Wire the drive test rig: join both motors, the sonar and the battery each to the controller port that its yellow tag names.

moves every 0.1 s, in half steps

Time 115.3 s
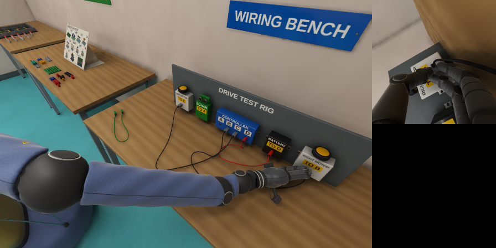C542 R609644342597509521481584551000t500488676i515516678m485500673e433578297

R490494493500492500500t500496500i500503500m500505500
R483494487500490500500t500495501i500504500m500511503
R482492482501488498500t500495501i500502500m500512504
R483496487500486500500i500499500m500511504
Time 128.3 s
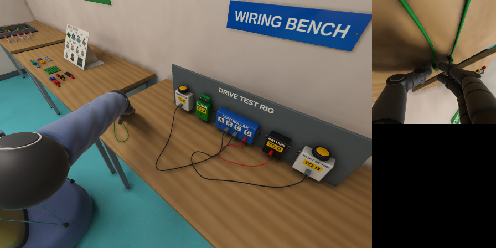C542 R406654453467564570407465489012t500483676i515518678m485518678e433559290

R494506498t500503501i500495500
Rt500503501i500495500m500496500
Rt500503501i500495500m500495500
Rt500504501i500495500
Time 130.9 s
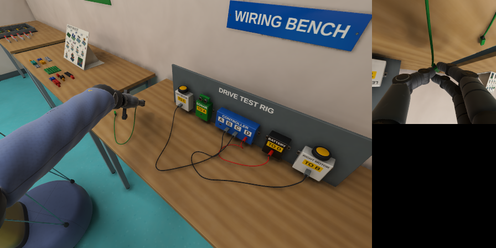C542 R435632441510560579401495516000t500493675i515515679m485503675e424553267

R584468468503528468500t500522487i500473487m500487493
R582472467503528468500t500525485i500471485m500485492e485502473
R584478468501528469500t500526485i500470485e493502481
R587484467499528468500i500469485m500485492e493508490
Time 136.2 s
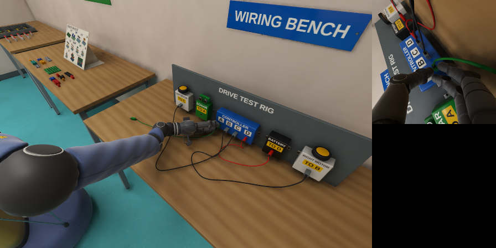C542 R533644406596510524477578558002t500488676i515518678m485506674e433567291

R482496484500486500500t500492501i500504500m500510503e488514461
R484498485500486500500t500495501i500500501m500509503e488512463
R486500490500486500500i500498500e487506467
R491498495500488500500m500503501e492500479
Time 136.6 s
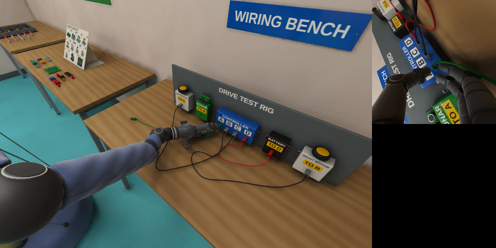C542 R530644404594511533471578556014t500481677i515519678m485516677e430569282

R494496498501492498500
hold
Rm500501500
hold
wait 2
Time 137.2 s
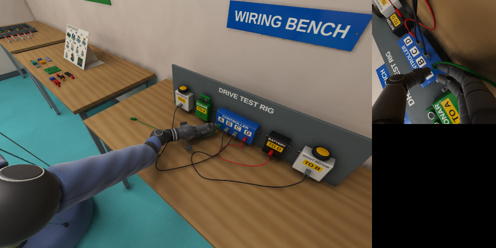C542 R530644404593510536470578555014t500481677i515518678m485517678e429568281

Rt500511498i500488497m500505500
hold
hold
hold
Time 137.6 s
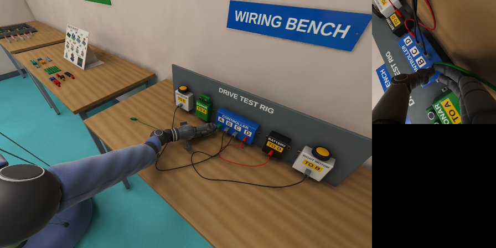C542 R530644404593510536470578555001t500492675i515509676m485522678e429568281

hold
hold
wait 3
R501496502
R506496508
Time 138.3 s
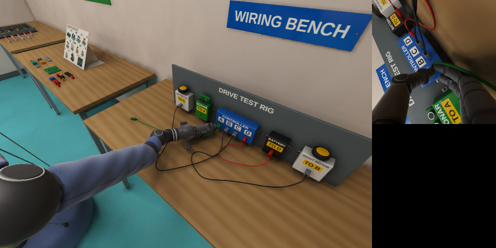C542 R530644404593510536470578555001t500492675i515508676m485522678e429568281

R507496510
R509496513t500501499
R511496513
R515496515i500498500
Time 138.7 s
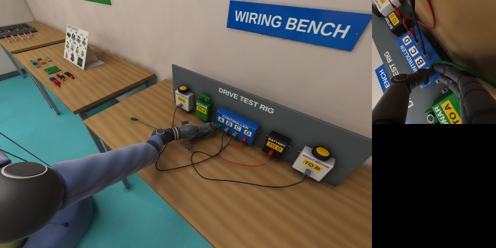C542 R532644405593510536470578555000t500493673i515508675m485522678e430569283

R513494518t500500502i500496500
R507494519t500500503i500494500
R509494513t500499504i500493499
R511494512i500492498
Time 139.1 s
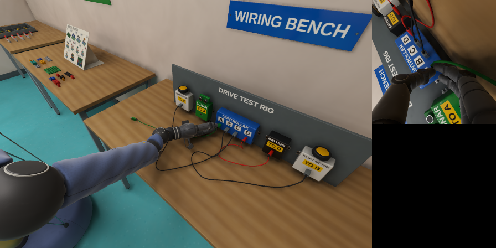C542 R532644406593511535470578555000t500492675i515507676m485522678e430569284

R513494512i500492497
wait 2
Rt500487501i500513502m500496500
R513494512t500484501i500515502
R512494510t500483501i500517502m500496500
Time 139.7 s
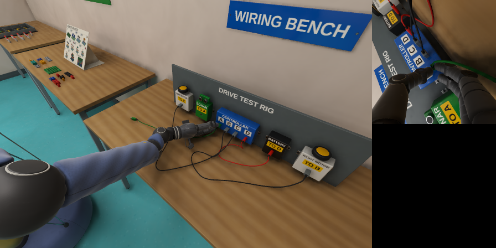C542 R533644407593510536470578555012t500483676i515514677m485519678e430569285

R498494501t500494500i500509501
R489488495t500502500i500499500m500502502
R479490494i500496500m500502502
R466492494500498500500t500504500i500496500
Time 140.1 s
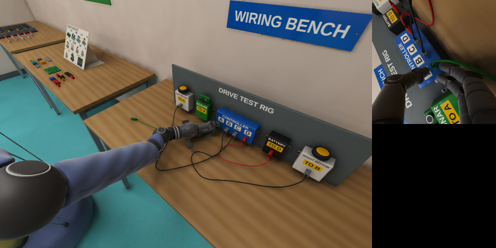C542 R531644407593510536470578555018t500479676i515520678m485518678e430569283

R457492498498496501500
R447490503494488500500m500499499e491488474
R437488509491478502500i500499500
R433488514486468504500e474486438
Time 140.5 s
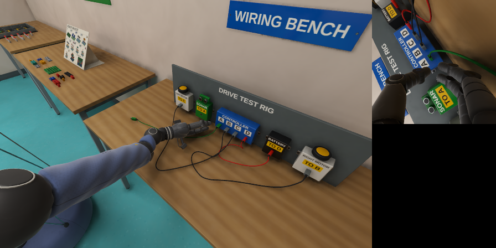C542 R520642407589513544464580549015t500481676i515518678m485517678e427566276

R435488515481462507500e469486429
R435486515479456508500
R435486517478454510500
R437488517478456512500
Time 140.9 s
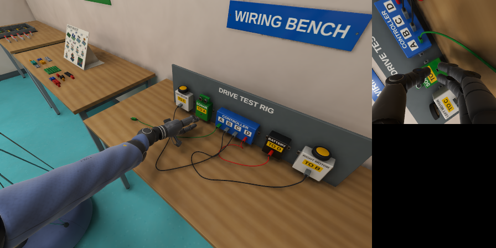C542 R506640411571526565449583523014t500481676i515518678m485517678e421561262

R436490519477456514500
R436490519476456518500
R436490519476458520500
R436488519476460520500
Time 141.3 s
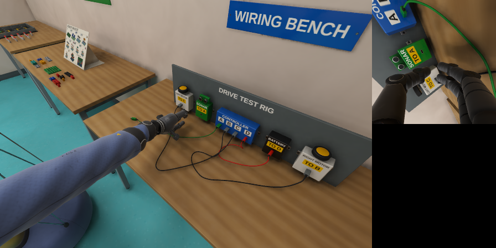C542 R492640416545544578438578491014t500481676i515518678m485517678e417555256

R436490519475462522500
R436492521474462526500e521458537
R435492525473464528500
R434492527473466530500
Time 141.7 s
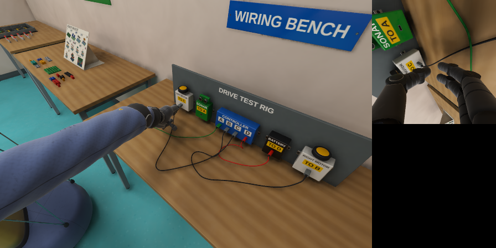C542 R477639421514563576433563461014t500481676i515518678m485517678e421547261

R433494524472468532500
R433494524472470533500
R432496526472472533500e540456601
R432496528471476535500
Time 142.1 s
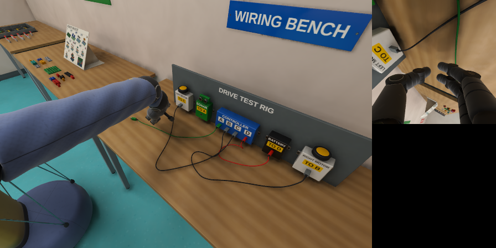C542 R462639426482577562433536436014t500481676i515518678m485517678e428539278

R432498528471478535500
R432500528471480537500
R430502528470482539500
R427504529470486539500
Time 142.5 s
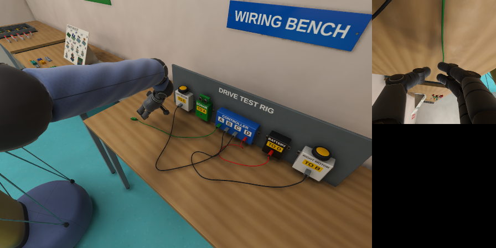C542 R446640431453578541438503422014t500481676i515518678m485517678e434533301

R427506529470490539500
R432506528472492538500
R441506525475494535500
R456506516483496524500
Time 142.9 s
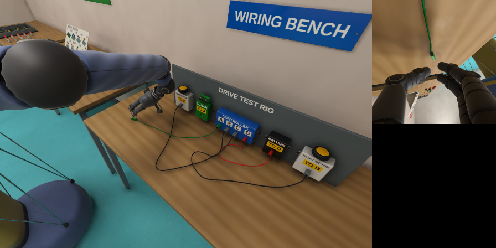C542 R432642436431569522446471421014t500481676i515518678m485517678e437534324

R472502511490498514500
R486498504496500507500
hold
hold
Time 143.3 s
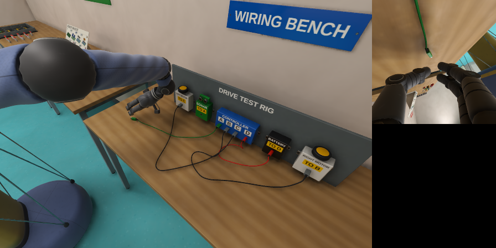C542 R428643437426565519449464422014t500481676i515518678m485517678e438535329

R495514503500498500500e501504519
R493530502e499512527
R493536502500498500500
R495532503
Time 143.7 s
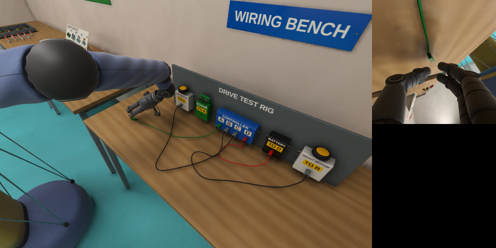C542 R428647437425564518450463422014t500481676i515518678m485517678e438537332

R496526501
R496522499500500500500
R498518499
R498516501
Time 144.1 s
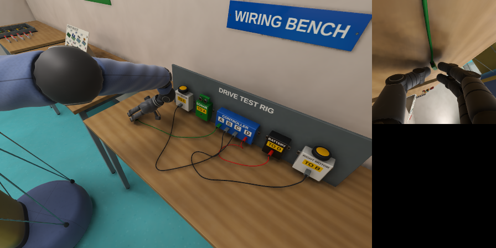C542 R428654438425564517450463421014t500481676i515518678m485517678e438541334

R498510501
Rt500498501
hold
Rt500496502
hold
